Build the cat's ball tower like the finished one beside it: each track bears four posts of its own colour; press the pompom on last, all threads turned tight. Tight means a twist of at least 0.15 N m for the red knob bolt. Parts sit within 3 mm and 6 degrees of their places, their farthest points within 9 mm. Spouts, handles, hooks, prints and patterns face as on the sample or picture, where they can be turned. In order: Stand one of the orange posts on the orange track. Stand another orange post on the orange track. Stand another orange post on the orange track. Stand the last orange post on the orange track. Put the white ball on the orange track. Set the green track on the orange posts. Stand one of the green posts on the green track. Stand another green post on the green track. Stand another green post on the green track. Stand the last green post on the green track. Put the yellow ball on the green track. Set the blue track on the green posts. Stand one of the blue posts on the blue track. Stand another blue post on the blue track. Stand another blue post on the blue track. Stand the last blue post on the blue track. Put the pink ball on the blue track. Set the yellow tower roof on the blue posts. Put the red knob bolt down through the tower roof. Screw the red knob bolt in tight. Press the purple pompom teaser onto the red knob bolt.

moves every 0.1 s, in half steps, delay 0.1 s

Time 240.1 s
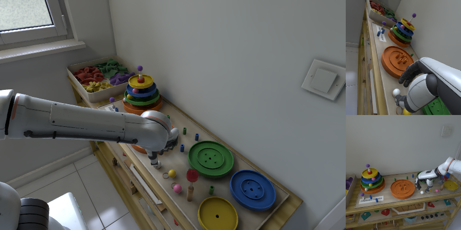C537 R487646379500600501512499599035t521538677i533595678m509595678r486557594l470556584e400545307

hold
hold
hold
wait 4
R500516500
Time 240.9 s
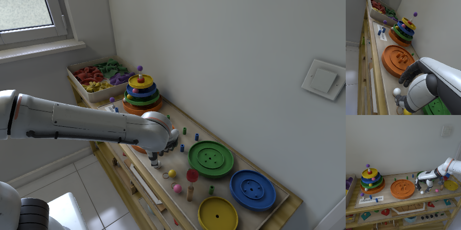C537 R487647379500600500511500599035t521538677i533595678m509595678r486557594l470556584e400545307

R500532500
R500538500
R501536498
R499526497
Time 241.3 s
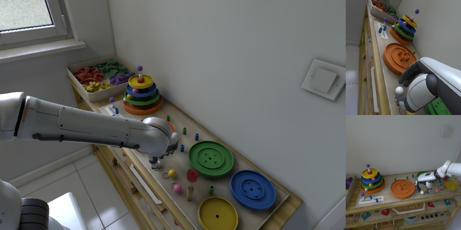C537 R487653379500600500511500599035t521538677i533595678m509595678r486557594l470556584e404545309

R499516497
R498508499
R500508500500500500500
hold
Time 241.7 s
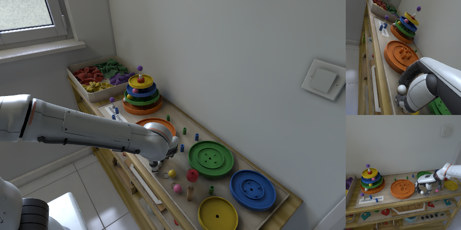C537 R487655379500600500511500599035t521538676i533595678m509595678r486557594l470556584e404545309

hold
R498496499
R498488499t499500500i500501500
R498486499
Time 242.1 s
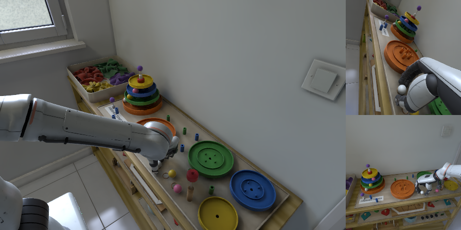C537 R487655379500600500511500599036t522538677i533595678m509595678r486557594l470556584e404545309

hold
hold
hold
Rt500505500i500496500m500495500
hold
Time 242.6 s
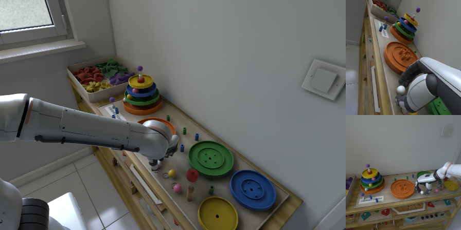C537 R487654379500600500511500599035t521538677i534595678m509595678r486557594l470556584e403545309

Rt500505500i500496500m500495500
Rt500504500i500496500m500495500
Rt500504500i500496500m500495500
Rt500499500i500496500m500501500
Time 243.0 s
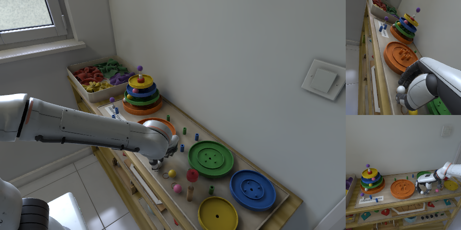C537 R487654379500600500511500599023t521544677i534589678m509588678r486557594l470556584e403545309

Ri500496500m500501500
Ri500496500
Ri500495500
Rt500503500i500500499m500498500
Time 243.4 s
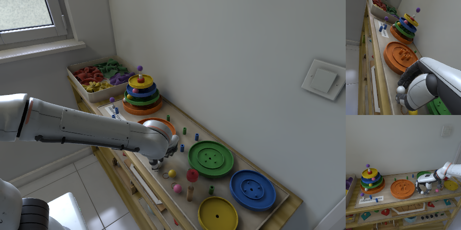C537 R487654379500600500511500599023t521543677i534585678m509589678r486557594l470556584e403545309

R501500498t501507499i499499499m500497499r500500497l500500497
Rt501505499r500500496l501500496
Rt500505499i500498500r500500496
Ri500497499m500497498r500500496l501501496
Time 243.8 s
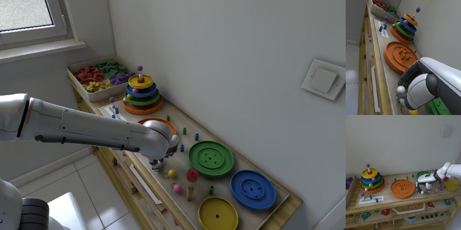C537 R487654379500600500511500599021t522545677i533585678m509588678r486557590l470556581e403545309

Rt500506498r500500496
Rt500507498i499496499m500496499r500501496l500501497
Rr500501496l500501497
R500486500
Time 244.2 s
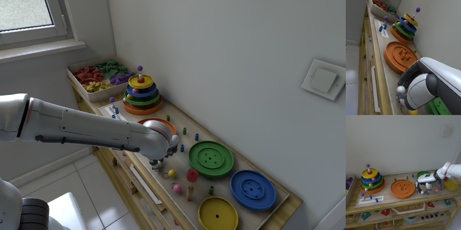C537 R487654379500600500511500599020t521545676i534585678m509587677r486557586l470557578e403545309

R500462500r499501496l500501497
R491440513501496503500
R474432536503486511500
R459448560507478517500t500508498r500502498l500501499
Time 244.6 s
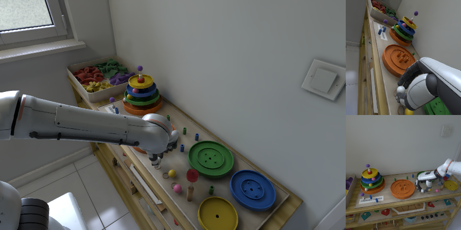C537 R486645381499600501509499600019t521545676i533584678m509587678r486559581l469558574e401545308

R447474578508474523500t501509498i499496499m499496498l500501499
R439496588509472525500t501510498i499495499m499495498r500502499
R438504590509472525500
R437508591511472526500r499501499
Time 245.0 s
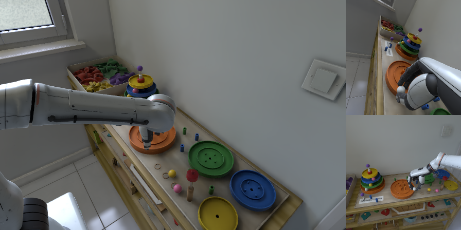C537 R476640396485599504492495600018t521546676i533584678m509587678r486560580l469559573e408545311

R442510587512474524500t500505498i500498499m500497499
R449516575511478522500
R465522549508484515500t499496503i501499502m501499502r500496514l501496512
R480520525506492510500t499495503i501500502
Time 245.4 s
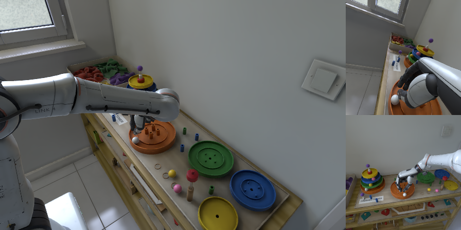C537 R461642415467594505473486595003t522556674i533579676m508582676r485561580l469559573e423548324

R492512511t500499502i501497501m500498501
Rt500502501i500494500m500495500
R499504497502500501500t500502501m500495500
Rt500503500m500495500
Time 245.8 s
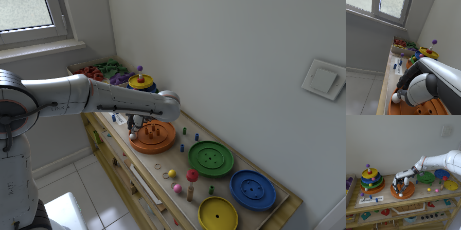C537 R460644418464593506471483594000t522557676i534575679m509578678r485557593l469555585e425548325

Rt499499500m500499500
R499498497t500503499i499497499m500498499r500500499l501500499
Rt500506498i499495498m500497498r500500496l501501496
Rt501509497i499495498m499496498l501501496
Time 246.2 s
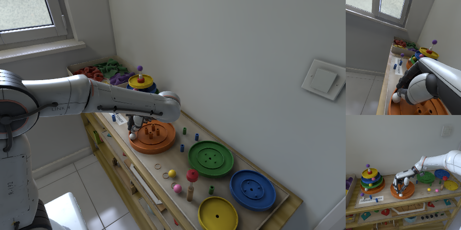C537 R460644418464593506471483594000t522558676i533573678m509575677r485557593l470555584e425548325

Rr500500496l501501496
Rt501507498m500498499r500501496l501501497
R499498497500496500500t501506498r500500497
R500490491500486500500t500499499i500503499m500505500r500500501l501500500
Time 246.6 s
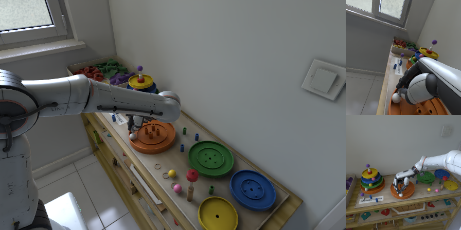C537 R460644418464593506471483594000t522560675i534572678m508573677r486557588l470557579e425548325

R502482483500478500500t500486501i502514500m500515501r500500503l500500502
R501488480500474500500t500479501i501519500m500520501r500501505l500500504
R501498482500476500500i500518501m500515501r500501504l500500504
R499502488497486501500r500500503
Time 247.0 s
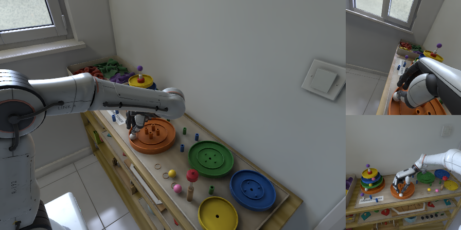C537 R460642415464593500456483588025t522543676i535589678m509591677r486558591l470557582e428550328

Rr500499502l500499502
R498498499500498500500
R500498500
hold
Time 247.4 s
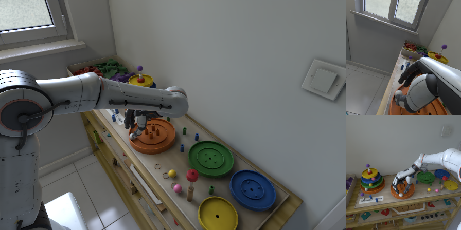C537 R460642414464593498453483586035t522538676i534595678m509595678r486557593l469556584e429550328

R499502497
R499516497
R499530497
R499532497
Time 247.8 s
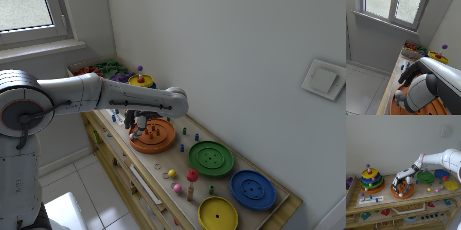C537 R460643414464593498452483586035t522538676i534595678m509595678r486557593l469556584e430550329

R499524497
R499512497
hold
hold
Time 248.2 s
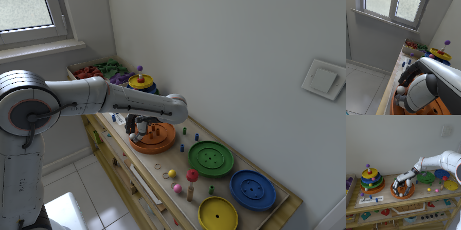C537 R460649414464593498452483586035t522538676i534595678m509595678r486557593l469556584e431551330

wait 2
Rt500503500i500496500m500497500
Rt500504500i500494500m500495500
Rt500504500i500494499m500495500
Rt500503500i500494499m500495500
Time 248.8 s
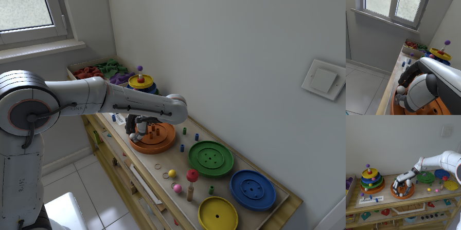C537 R460649414464593498452483586028t522541676i534590678m509591678r486557593l469556584e431551330

Rt500503500i500495500m500495500
Rm500495500
Rt499498500i499499500m500501500
Rt500503499m500499499
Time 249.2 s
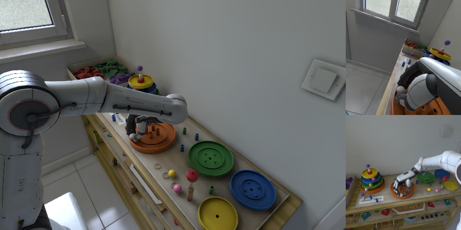C537 R460649414464593498452483586022t522543677i534586678m509587678r486557593l469556584e431551330

Rt500507498i499498499m500497498r500501497l501500497
Rt500508498i499497499m500495498r500500496l501501496
Rt500505499m500497499r500500496
Ri500497499m500497499r500500496l501501496
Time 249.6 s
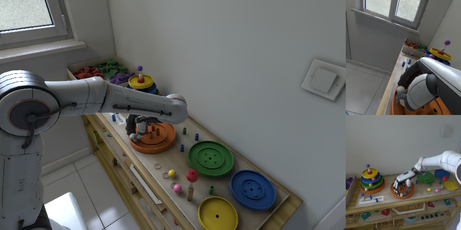C537 R460649414464593498452483586020t522544676i533585678m509587678r486557590l470556581e431551330

Rr500500496
Rr500501496l500501497
Rr500501496l500501497
hold
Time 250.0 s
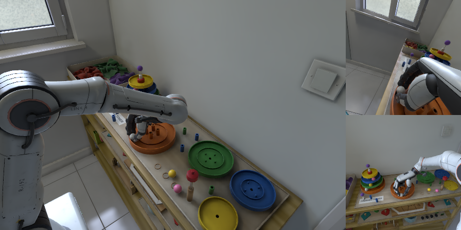C537 R460649414464593498452483586021t521544676i534585678m509587678r486558585l470558577e431551330

Rr500501497l500501497
hold
Rr499502498
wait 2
R500482500500504500500
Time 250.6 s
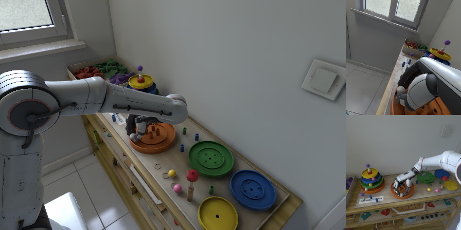C537 R460649414464593498452483586021t521544676i534585678m509587678r486560581l469559573e431551330

R499468502500508500500
R498464508500518500500
R497472514500526500500
R495492513500524500500t501506499r500501499
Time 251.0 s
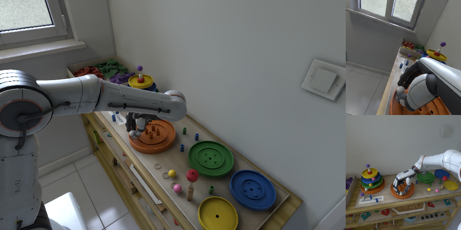C537 R460643415463593501461484591021t521544676i534585678m509587678r486560581l469559573e426549326

R497508510500518500500t501507499m500496499l500500499
R499510506t501508498i499497499
R500504500503504499500t501509498i499496499m500495498r500501499
hold
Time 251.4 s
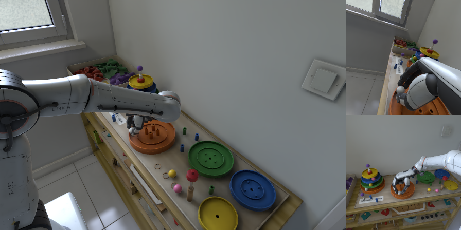C537 R460644418464593505471484594020t522545676i534585678m509587678r486561580l469559573e425548325

R499498497
hold
hold
R498506499t500507498i500497499m500496499
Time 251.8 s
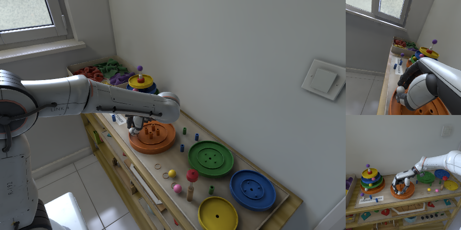C537 R459644418464593506472483594020t522545676i533585678m509586678r486561580l469559572e424548325

R497516501t500505499i500498500m500497499
R499520502t500504499r500500501l501500501
R500516500t500503499r500499502l501499502
R499510497i499499499m500498499r500498503l501499503
